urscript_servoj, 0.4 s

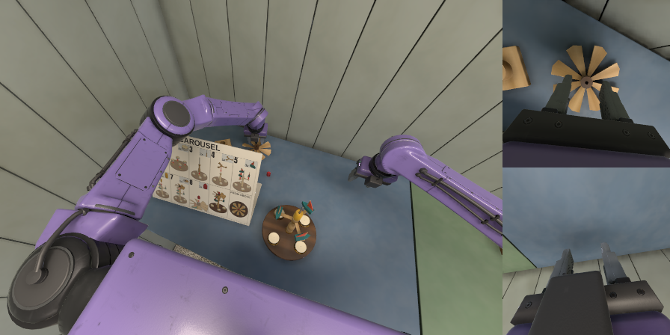R joints 76 59 98 111 -82 -97 -92, 525 -240 172, 26 -3 -96, 10 100 0, 49. L joints 96 12 43 54 97 54 34, 685 170 70, 28 4 -96, 16 -99 0, 47. Torso joints 827. Base. Head 17 56. Camera 118 21 710, 54 16 -83, 29 -96 0
servoj([1.3233, 1.0284, 1.7161, 1.9402, -1.4262, -1.6924, -1.6055]) # right
rq_move(123) # right
servoj([1.6753, 0.2037, 0.7425, 0.9493, 1.7005, 0.9368, 0.5885]) # left
rq_move(128) # left
set_torso([0.827])
set_base([0.000, 0.000, 0.0000])
set_head([0.2964, 0.9768])

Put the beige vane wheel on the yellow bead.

servoj([1.5702, 0.1603, 0.7569, 0.8239, 1.7085, 0.9140, 0.5546]) # left
set_base([0.000, 0.000, 0.0001])
set_head([0.2975, 0.9768])
